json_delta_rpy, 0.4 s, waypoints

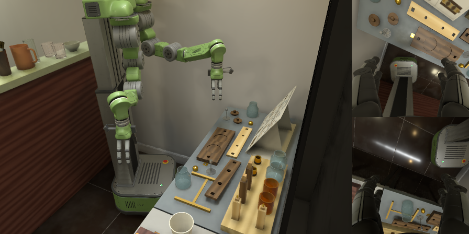R 100 -532 149, 0 0 -100, 0 100 0, 126, tips 18 -74 147, 18 74 147, -18 74 147, -18 -74 147. L 521 -94 230, 0 0 -100, 0 -100 0, 126, tips 18 74 147, 18 -74 147, -18 -74 147, -18 74 147. Base. Camera 441 -1452 878, -10 85 -51, 99 8 -6

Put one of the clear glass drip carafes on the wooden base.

{"right": {"position": {"x": -0.1, "y": 0.9, "z": 0.4}}, "left": {"position": {"x": 0.2, "y": 1.1, "z": 0.0}}, "base": {"forward": 11.4, "left": -46.3, "turn_left": -1.1}}
